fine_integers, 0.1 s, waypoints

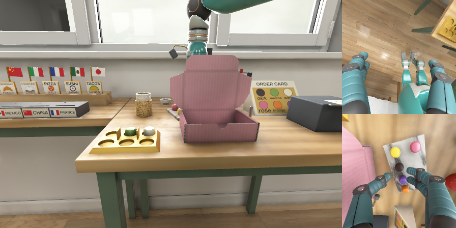R 615 -307 80, 0 0 -100, 97 -25 0, 32, tips 0 -25 145, 12 24 146, -12 24 146. L 431 211 243, 0 0 -100, 0 -100 0, 126, tips 0 75 145, 12 -74 147, -12 -74 147. Base. Head -23 18. Camera 178 -37 169, 88 -37 -30, -39 -92 0
61455,-30667,7959,-24837,-19179,-5,3239,0,-2535,14545,1151,2397,14618,-1152,2430,14624,43082,21077,24314,31406,21,23,12610,0,7514,14545,1152,-7402,14657,-1151,-7402,14656,0,0,0,-4038,3080

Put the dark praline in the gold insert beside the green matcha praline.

61449,-30668,4995,-24788,-19237,43,3118,0,-2341,14544,1151,2253,14616,-1151,2373,14613,43077,21017,24318,31410,13,2,12610,0,7513,14545,1151,-7402,14656,-1152,-7402,14656,-13,15,-1,-4038,3080
